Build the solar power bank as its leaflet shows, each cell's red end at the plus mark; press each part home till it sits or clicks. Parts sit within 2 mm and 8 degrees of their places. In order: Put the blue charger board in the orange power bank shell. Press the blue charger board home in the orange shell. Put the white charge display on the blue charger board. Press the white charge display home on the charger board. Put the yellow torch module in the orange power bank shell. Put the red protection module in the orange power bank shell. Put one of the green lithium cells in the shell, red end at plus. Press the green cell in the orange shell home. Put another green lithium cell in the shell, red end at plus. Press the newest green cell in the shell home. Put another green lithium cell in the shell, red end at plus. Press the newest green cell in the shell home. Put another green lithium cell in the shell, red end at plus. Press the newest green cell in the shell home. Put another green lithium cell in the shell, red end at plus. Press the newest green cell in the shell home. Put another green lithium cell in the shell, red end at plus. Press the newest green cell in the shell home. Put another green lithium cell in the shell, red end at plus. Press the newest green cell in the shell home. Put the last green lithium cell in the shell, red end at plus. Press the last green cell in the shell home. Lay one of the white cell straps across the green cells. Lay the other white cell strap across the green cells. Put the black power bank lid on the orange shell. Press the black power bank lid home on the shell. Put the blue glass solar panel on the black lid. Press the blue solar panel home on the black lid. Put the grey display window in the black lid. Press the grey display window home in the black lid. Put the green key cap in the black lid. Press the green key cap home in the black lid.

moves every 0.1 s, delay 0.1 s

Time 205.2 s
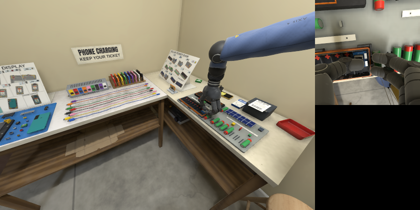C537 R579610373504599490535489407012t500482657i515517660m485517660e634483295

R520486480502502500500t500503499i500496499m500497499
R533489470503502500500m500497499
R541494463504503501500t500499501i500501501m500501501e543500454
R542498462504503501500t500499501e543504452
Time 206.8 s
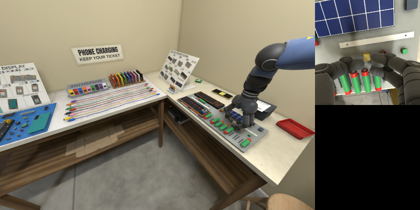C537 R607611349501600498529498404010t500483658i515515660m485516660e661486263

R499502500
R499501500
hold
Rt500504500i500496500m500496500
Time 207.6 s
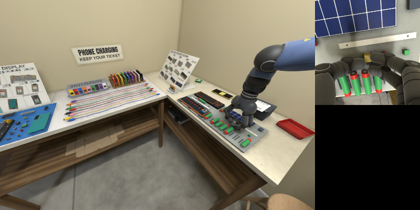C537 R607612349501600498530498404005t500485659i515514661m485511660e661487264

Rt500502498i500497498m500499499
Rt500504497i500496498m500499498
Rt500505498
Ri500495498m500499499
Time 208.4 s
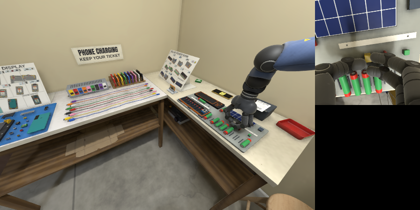C537 R607611348501600498530498404003t500486659i515515661m485508658e661486263

R483478509e488488507
R468484517e479489523
R456491525500499499500e472493535
R450496528i500493497m500499500e469497540
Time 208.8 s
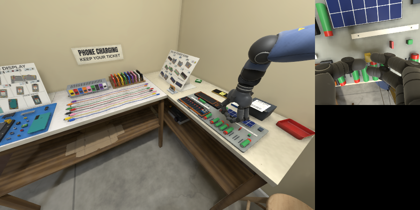C537 R596604355501600498530498405003t500486659i515515661m485508658e653481271

R450498528500499500500e469499540
R453498526e470501537
R460500522e474502530
R467501518
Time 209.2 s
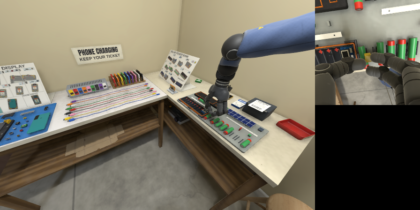C537 R577604366502600498531497405003t500486659i515515662m485508658e640480287

R476503512501499500500
R484504508
R492503504
hold
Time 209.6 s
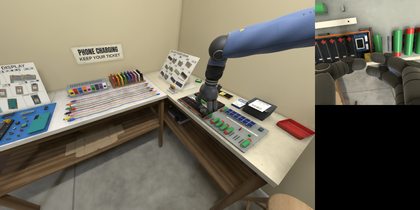C537 R570606371502600498532498405003t500486659i515515662m485508658e635481292

hold
hold
R498501500498501499500
R497504500497501497500
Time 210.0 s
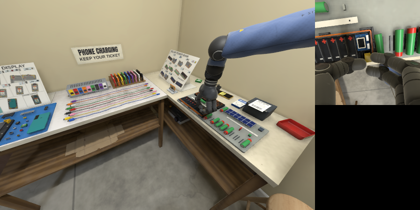C537 R570606371502600497531497405003t500486659i515515662m485508658e634482293

R497507500496501496500
R498507500496501496500
R499506500i500492496
R499504500499500499500
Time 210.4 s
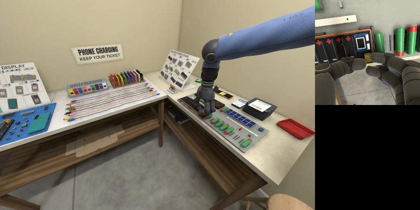C537 R570609371506599492530491405003t500486659i515515662m485508658e629482298

R499502499
R499501499t500503499i500494497
Rt500501500i500498499
R499499500t500499500i500501500m500501500
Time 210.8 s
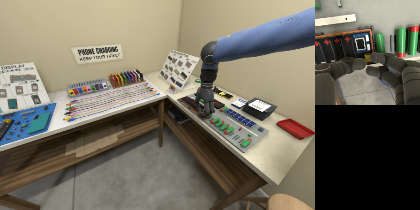C537 R570610371507599492530490405003t500486659i515514662m485508658e629483298

Rt500498500i500503500m500503500
Rt500496500i500504500m500504500
Rt500496500i500504500m500507501
Rt500496500
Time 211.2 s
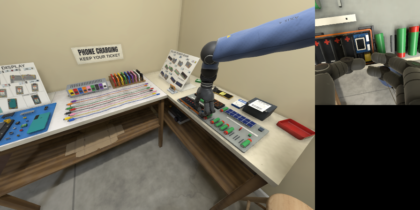C537 R570610371507599492530490405009t500483659i515518662m485511659e629483298

Rm500503500
Rt500497500
hold
Rt500497501
Rt500497501
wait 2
R503493497499498500500t500496501i500501499m500503501
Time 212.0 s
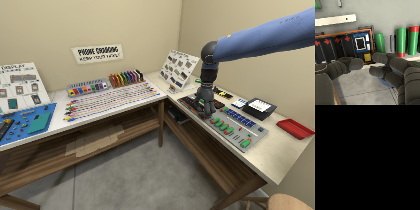C537 R570610371506599492530491405013t500481658i515519662m485514659e629483298

R509486492500493500500i500500499m500504501
R520486484500484501500t500499500i500500499
R529491477500474502500t500502500e522488471
R534496475500467502500e524489468
